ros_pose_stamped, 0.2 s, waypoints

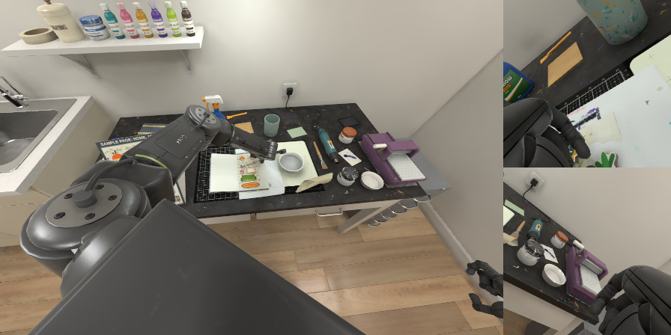R 379 -379 234, 28 9 -96, 91 28 30, 22, tips 14 15 90, 14 63 92, 6 37 62, -8 34 55, -18 33 50. L 585 278 31, 0 0 -100, -60 -80 0, 3, tips 15 -28 90, 15 -51 91, 6 -36 57, -9 -35 51, -18 -34 46. Base. Head 31 54. Camera 116 37 699, 49 30 -81, 52 -85 0
right_pose: {position: {x: 0.3790, y: -0.3791, z: 0.2339}, orientation: {x: 0.588, y: 0.795, z: 0.121, w: 0.088}}
right_gripper: {position: 0.0221}
right_thumb: {thumb_x: 0.0137, thumb_y: 0.0154, thumb_z: 0.0903}
right_index: {index_x: 0.0136, index_y: 0.0635, index_z: 0.0917}
right_middle: {middle_x: 0.0056, middle_y: 0.0366, middle_z: 0.0619}
right_ring: {ring_x: -0.0083, ring_y: 0.0338, ring_z: 0.0553}
right_little: {little_x: -0.0179, little_y: 0.0326, little_z: 0.0498}
left_pose: {position: {x: 0.5847, y: 0.2779, z: 0.0311}, orientation: {x: 0.949, y: -0.315, z: 0.002, w: 0.001}}
left_gripper: {position: 0.0026}
left_thumb: {thumb_x: 0.0148, thumb_y: -0.0282, thumb_z: 0.0897}
left_index: {index_x: 0.0151, index_y: -0.0505, index_z: 0.0910}
left_middle: {middle_x: 0.0055, middle_y: -0.0364, middle_z: 0.0574}
left_ring: {ring_x: -0.0085, ring_y: -0.0345, ring_z: 0.0510}
left_little: {little_x: -0.0179, little_y: -0.0335, little_z: 0.0460}
base: {forward: 0.0000, left: 0.0000, turn_left: 0.000}
head: {pan: 0.549, tilt: 0.950}

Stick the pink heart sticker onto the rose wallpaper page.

right_pose: {position: {x: 0.3783, y: -0.3791, z: 0.2341}, orientation: {x: 0.588, y: 0.795, z: 0.121, w: 0.088}}
right_gripper: {position: 0.0225}
right_thumb: {thumb_x: 0.0137, thumb_y: 0.0152, thumb_z: 0.0903}
right_index: {index_x: 0.0137, index_y: 0.0631, index_z: 0.0918}
right_middle: {middle_x: 0.0056, middle_y: 0.0366, middle_z: 0.0620}
right_ring: {ring_x: -0.0083, ring_y: 0.0339, ring_z: 0.0552}
right_little: {little_x: -0.0178, little_y: 0.0326, little_z: 0.0498}
left_pose: {position: {x: 0.5845, y: 0.2732, z: 0.0726}, orientation: {x: 0.934, y: -0.356, z: 0.001, w: 0.001}}
left_gripper: {position: 0.0105}
left_thumb: {thumb_x: 0.0138, thumb_y: -0.0212, thumb_z: 0.0907}
left_index: {index_x: 0.0141, index_y: -0.0575, index_z: 0.0910}
left_middle: {middle_x: 0.0055, middle_y: -0.0364, middle_z: 0.0587}
left_ring: {ring_x: -0.0085, ring_y: -0.0345, ring_z: 0.0528}
left_little: {little_x: -0.0179, little_y: -0.0325, little_z: 0.0490}
base: {forward: 0.0000, left: -0.0001, turn_left: 0.000}
head: {pan: 0.548, tilt: 0.949}
